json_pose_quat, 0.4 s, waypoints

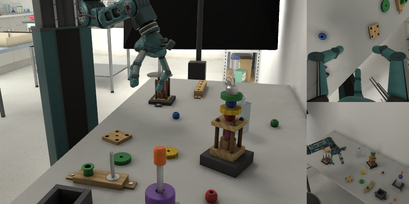R 482 -30 117, 12 -39 -91, -57 -78 26, 83, tips 0 -50 152, 43 25 152, -43 25 152. Base. Camera 1193 -589 372, -72 61 -33, 65 76 -1
{"arm": {"position": [0.482, -0.030, 0.117], "rotation": [0.174, 0.936, -0.285, 0.116], "gripper": 0.083, "thumb": [0.000, -0.050, 0.152], "index": [0.043, 0.025, 0.152], "middle": [-0.043, 0.025, 0.152]}, "base": [0.000, 0.000, 0.000]}

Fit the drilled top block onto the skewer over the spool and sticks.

{"arm": {"position": [0.540, -0.159, 0.059], "rotation": [0.280, 0.853, -0.397, 0.194], "index": [0.044, 0.025, 0.152], "middle": [-0.043, 0.024, 0.152]}}
